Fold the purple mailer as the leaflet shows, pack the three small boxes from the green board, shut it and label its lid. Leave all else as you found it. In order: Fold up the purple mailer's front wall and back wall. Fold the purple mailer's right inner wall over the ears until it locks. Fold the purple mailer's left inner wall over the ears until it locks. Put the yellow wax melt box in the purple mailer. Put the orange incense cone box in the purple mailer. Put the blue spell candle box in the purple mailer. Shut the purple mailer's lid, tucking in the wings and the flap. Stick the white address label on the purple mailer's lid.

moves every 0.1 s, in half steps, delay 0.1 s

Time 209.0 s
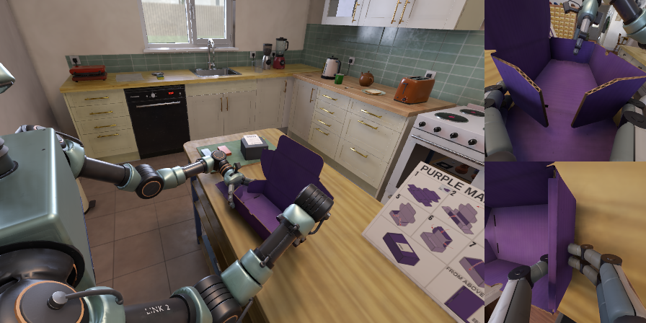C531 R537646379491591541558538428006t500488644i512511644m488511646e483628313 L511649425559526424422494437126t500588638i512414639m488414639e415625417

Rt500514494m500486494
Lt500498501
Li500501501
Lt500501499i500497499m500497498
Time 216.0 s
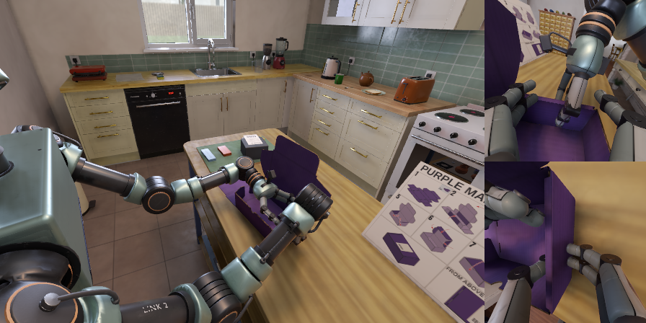C531 R538647381493591542558538427006t500486645i512510644m488509645e484627314 L536631385557520420421487440088t500554646i512448647m488450647e433622395

Rt500512495m500494499 Lm500493500
Ri500498500 Lm500492499
Lm500491499
hold
Lm500490499
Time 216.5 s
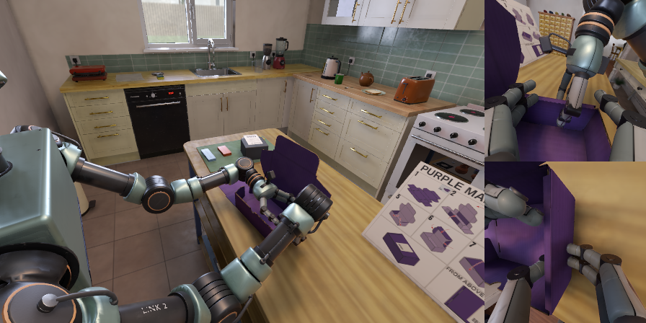C531 R538648381493591542558538427007t500486645i512510644m488510645e484627314 L536632385557520420420489441088t500554646i512448647m488450646e433621396

Rt500509497m500496499 Lm500489499
R501504497t500503499i500499500m500498500
R501498497t500499500i500501500m500501500 Lm500488499
R500482500t500498500i500502500m500502500 L497536499
R498460501501500502500t500497500i500504500m500503500 L497532499m500487499
R499440503504500503500t500497499i500505500m500504500 L497526499m500486499
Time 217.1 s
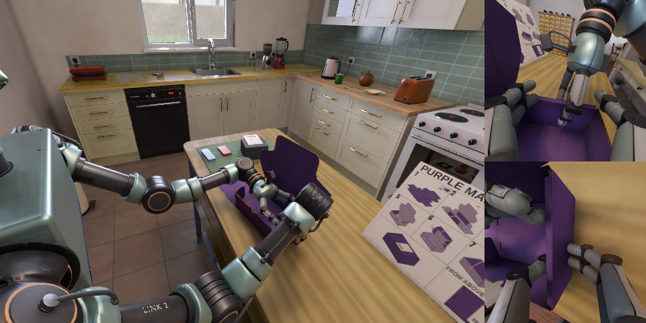C531 R538646381492591541557538427011t500484646i512512644m488512646e484627314 L536632385557520420420489441088t500554646i512448647m488450646e433622396

R499430507t500489499i500514501m500515500 L497522499m500485499
R496430515501500497500t500488500i500514502m500517500 L497520499
R491434524499500494500i500511502m500513501 L497520499
R486460531499500494500i500506501 Lm500487498
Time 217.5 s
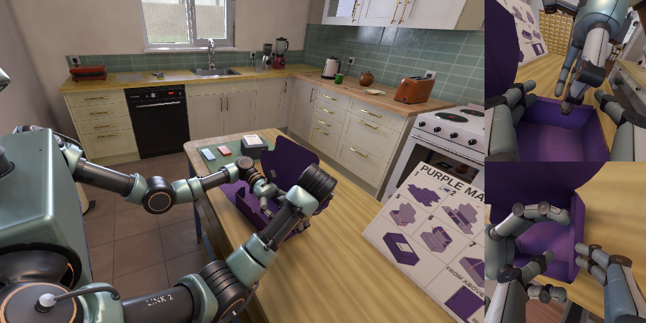C531 R537631383493590543557539428035t500473645i512525646m488526646e487622318 L536631385556521420421487441089t500554646i512448647m488447647e433622395

R481486535498500496500t500498500
R487512524
R495524509
R502532499
